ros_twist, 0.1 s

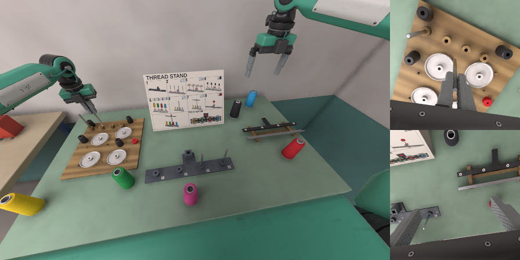R 585 -351 1102, 0 0 -100, 0 -100 0, 110. L 692 394 923, 1 0 -100, 24 -97 0, 7. Base. Camera 134 -13 1323, 66 -11 -74, -16 -99 0

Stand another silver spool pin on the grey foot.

right_twist: {linear: {x: 0.000, y: 0.000, z: 0.000}, angular: {x: 0.00, y: 0.00, z: 0.00}}
right_gripper: {position: 0.110}
left_twist: {linear: {x: -0.137, y: -0.183, z: 0.031}, angular: {x: -0.02, y: -0.03, z: -0.11}}
left_gripper: {position: 0.000}
cmd_vel: {linear: {x: 0.000, y: 0.000}, angular: {z: 0.00}}
